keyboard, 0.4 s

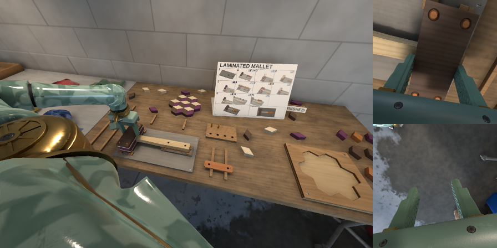R 518 407 -125, 0 100 0, 67 0 75, 48. L -265 482 410, -1 100 0, -98 -1 19, 58. Base. Camera 554, 0 72 69, 100 0 0

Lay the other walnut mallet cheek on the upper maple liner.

L> z16
